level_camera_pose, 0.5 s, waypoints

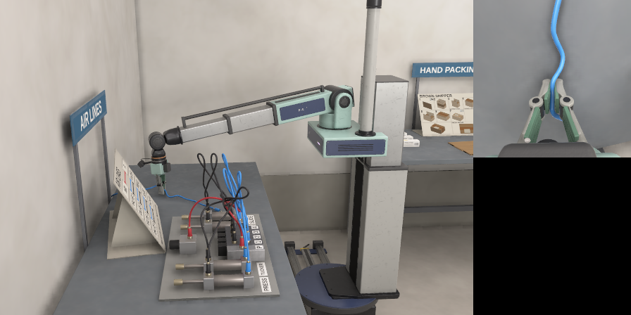R -335 748 2024, 5 100 -2, -33 0 -94, 5. Base. Camera 1591, 0 28 96, 100 1 0
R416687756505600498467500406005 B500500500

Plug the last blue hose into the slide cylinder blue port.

R426687767502600497432500427000
